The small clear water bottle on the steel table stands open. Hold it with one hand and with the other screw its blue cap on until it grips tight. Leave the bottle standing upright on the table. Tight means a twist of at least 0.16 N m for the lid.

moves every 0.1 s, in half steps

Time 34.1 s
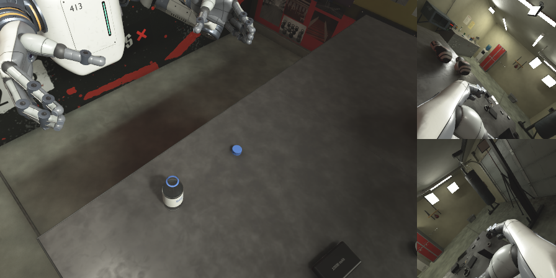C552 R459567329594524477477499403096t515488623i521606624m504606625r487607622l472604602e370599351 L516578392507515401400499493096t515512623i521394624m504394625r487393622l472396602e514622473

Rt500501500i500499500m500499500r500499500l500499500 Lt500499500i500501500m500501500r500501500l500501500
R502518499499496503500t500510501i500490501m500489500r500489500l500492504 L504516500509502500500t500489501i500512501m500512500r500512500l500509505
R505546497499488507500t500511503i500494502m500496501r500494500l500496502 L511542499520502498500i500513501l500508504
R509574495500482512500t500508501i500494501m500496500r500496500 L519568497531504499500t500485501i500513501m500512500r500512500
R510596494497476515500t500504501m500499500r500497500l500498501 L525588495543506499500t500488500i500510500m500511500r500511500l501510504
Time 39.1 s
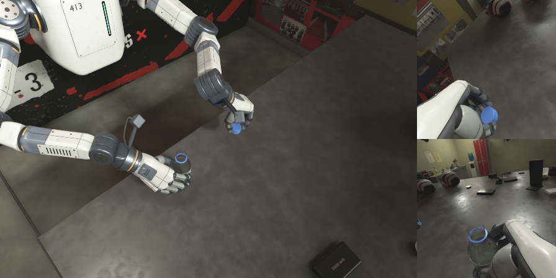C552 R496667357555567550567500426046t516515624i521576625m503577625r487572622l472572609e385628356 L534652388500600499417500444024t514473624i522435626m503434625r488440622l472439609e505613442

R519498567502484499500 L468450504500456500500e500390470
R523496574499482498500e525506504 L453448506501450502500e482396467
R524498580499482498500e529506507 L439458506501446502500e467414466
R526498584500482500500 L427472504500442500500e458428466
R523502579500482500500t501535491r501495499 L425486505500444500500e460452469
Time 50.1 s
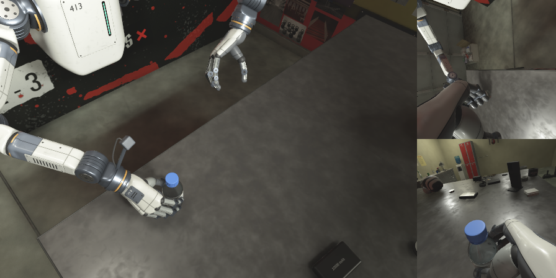C552 R491669339561567542557500418046t515515624i521575625m504577626r488572622l472572609e383626355 L527625406533577445594471516061t516491624i521415626m504416625r488416622l473414609e518591495

R500500500t501528494i499485497m500491498r500496499
R500502500t500511499i500494499m500496499r500498500
R500502500500502500500t500499500i500501500m500501500r500501500l500501500
Rt500498500i500503500m500503500r500503500l500503500
Rt500496500i500505500m500505500r500505500l500506500
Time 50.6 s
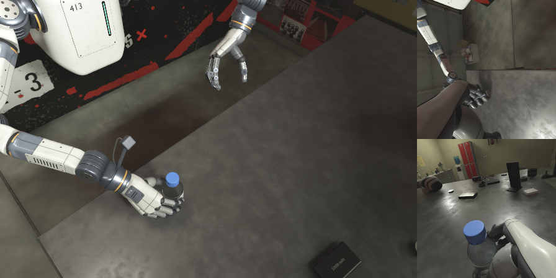C552 R491669339562567542556500417052t515511625i521578626m504579626r487574622l472574609e383627356 L527625406533577445594471516061t516491624i521415626m504416625r488416622l473414609e518591495

Rt500488499i500515499m500515499r501513501l500519499
Rt500480499i500520500m500518500r500522500l500522497
R499498498t500487500i500515500m500514500r500518500l500517496
R490488494t500495500m500506500r500511499
R479476487t500502500
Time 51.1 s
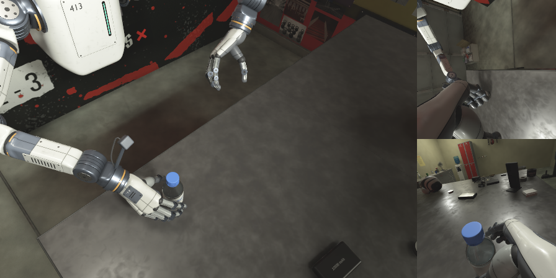C552 R489668338561567542556500417087t515495624i521597626m504597626r488597622l472597606e382626355 L527625406532577445595471516061t516491624i521415626m504416625r488416622l473414609e518591495

R463462475
R452450467500498500500t500501500l501499501
R448444465
R451444465l501500500
R458454470l500501500
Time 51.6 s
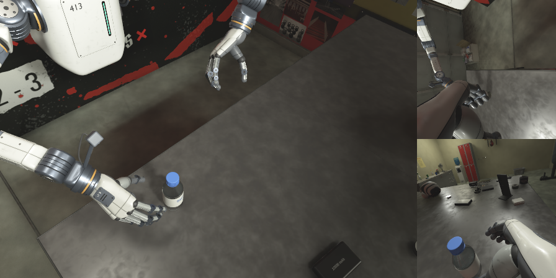C552 R476654329561567542556500417085t515497624i521597626m504597625r488597622l473597606e371617353 L527625406532577445595471516061t516491624i521415626m504416625r488416622l473414609e518591495

R467464477
R482480487
hold
hold
hold
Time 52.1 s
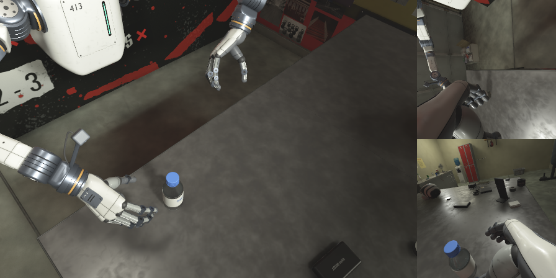C552 R473650327561567542557500418085t515497624i521597626m504597625r488597622l473596606e368615354 L527625406533577445595471516061t516491624i521415626m504416625r488416622l473414609e518591495

hold
hold
hold
hold
hold
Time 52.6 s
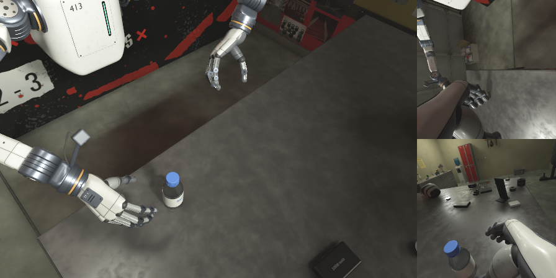C552 R473650327561567542557500417085t515497624i521597626m504597625r488597622l473596606e368615354 L527625406533577445594471516061t516491624i521415626m504416625r488416622l473414609e518591495

done
